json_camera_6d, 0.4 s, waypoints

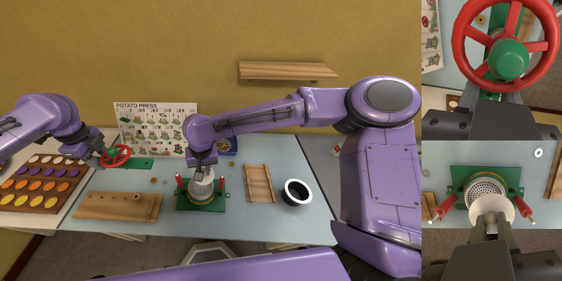R -27 112 510, 1 66 75, 99 -13 10, 20. L -366 70 477, 0 66 75, -4 75 -66, 35. Base. Head -6 49. Camera 670, 0 -66 -75
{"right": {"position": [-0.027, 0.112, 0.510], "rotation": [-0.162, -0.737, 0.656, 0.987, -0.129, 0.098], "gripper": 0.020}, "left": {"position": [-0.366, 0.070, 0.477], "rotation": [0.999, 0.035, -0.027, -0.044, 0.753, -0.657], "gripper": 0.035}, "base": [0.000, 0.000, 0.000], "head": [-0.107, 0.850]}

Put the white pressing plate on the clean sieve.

{"right": {"position": [-0.043, 0.157, 0.556], "rotation": [-0.162, -0.741, 0.652, 0.987, -0.121, 0.107], "gripper": 0.010}, "left": {"position": [-0.365, 0.069, 0.476], "rotation": [0.999, 0.029, -0.033, -0.044, 0.753, -0.657], "gripper": 0.000}, "base": [0.000, 0.000, 0.000], "head": [-0.105, 0.850]}
